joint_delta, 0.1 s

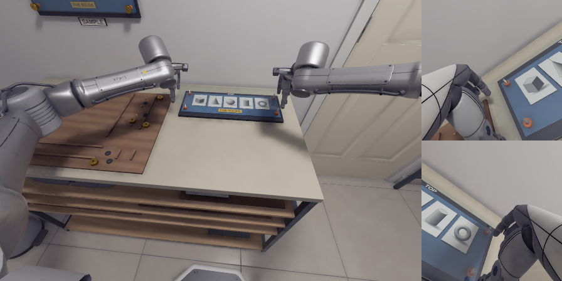R joints 87 54 -96 95 57 -53 77, 779 -202 80, 0 0 -100, 100 -2 0, 53, tips 11 3 134, 15 98 135, 7 47 79, -11 44 71. L joints 65 51 -62 95 48 -72 63, 773 223 79, 0 0 -100, -100 -6 0, 54, tips 11 -3 134, 15 -98 135, 7 -47 79, -11 -44 70. Torso joints 598. Base. Camera 135 9 515, 66 7 -75, 11 -99 0

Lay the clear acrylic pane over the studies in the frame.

R498497503477513510483499t500502500i502499501m500500499r500500499 L512474496471498501499499t500498500i502501500m500500500r500500500 B500500500
